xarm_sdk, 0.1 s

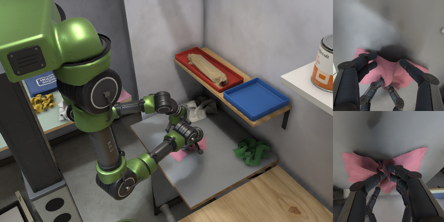R 480 -17 928, 0 44 -90, -100 -1 0, 0, tips 0 -11 144, 12 4 145, -12 5 144. L 487 61 939, 0 0 -100, 100 2 0, 49, tips 0 34 145, 12 -33 147, -12 -32 146. Base. Camera -50 -884 1997, 35 68 -64, 86 -50 -7
right.set_servo_cartesian([479.9, -17.1, 928.0, 179.9, 26.0, -89.7])
right.set_gripper_position(0)
right.move_thumb(0.0, -10.8, 144.0)
right.move_index(11.5, 3.5, 145.4)
right.move_middle(-11.5, 4.9, 143.9)
left.set_servo_cartesian([486.8, 61.3, 939.3, -179.8, 0.1, 91.2])
left.set_gripper_position(332)
left.move_thumb(0.0, 33.7, 145.1)
left.move_index(11.5, -32.9, 146.9)
left.move_middle(-11.5, -32.4, 146.3)
base.move(0.0, 0.0, 0.0)

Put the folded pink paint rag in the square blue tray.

right.set_servo_cartesian([479.8, -16.9, 928.0, 180.0, 26.0, -89.7])
right.move_thumb(0.0, 1.9, 138.3)
right.move_index(11.5, -7.1, 140.7)
right.move_middle(-11.5, -0.7, 141.4)
left.set_servo_cartesian([487.7, 59.8, 936.7, -179.8, 0.1, 91.2])
left.set_gripper_position(335)
left.move_thumb(0.0, 34.0, 145.1)
left.move_index(11.5, -33.0, 146.5)
left.move_middle(-11.5, -32.8, 146.4)
base.move(0.1, -0.1, 0.0)
